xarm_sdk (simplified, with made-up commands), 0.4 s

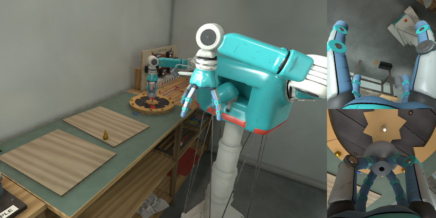R 55 -653 991, -1 0 -100, -10 100 0, 26, tips 0 -20 122, 20 0 122, 0 20 122, -19 0 122. L 484 124 1242, 0 0 -100, 0 -100 0, 126, tips 0 73 123, 73 0 123, 0 -73 123, -73 0 123. Base. Camera 986 507 1504, -62 -68 -40, -76 65 7
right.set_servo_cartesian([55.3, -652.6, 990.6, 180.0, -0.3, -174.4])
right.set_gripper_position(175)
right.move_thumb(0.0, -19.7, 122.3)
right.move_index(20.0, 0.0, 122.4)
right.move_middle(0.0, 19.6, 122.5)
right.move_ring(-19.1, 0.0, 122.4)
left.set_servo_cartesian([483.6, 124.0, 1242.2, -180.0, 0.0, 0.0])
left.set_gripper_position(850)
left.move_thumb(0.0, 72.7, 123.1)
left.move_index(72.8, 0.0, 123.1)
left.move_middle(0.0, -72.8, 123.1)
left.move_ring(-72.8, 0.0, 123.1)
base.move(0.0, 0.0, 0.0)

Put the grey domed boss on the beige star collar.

right.set_servo_cartesian([46.5, -656.8, 991.2, 180.2, -0.6, -175.9])
right.set_gripper_position(74)
right.move_thumb(0.0, -10.9, 118.3)
right.move_index(4.4, 0.0, 115.4)
right.move_middle(0.0, 4.0, 115.5)
right.move_ring(-3.8, 0.0, 115.1)
left.set_servo_cartesian([483.9, 124.2, 1242.2, -180.0, 0.0, 0.0])
base.move(0.2, 0.0, 0.0)
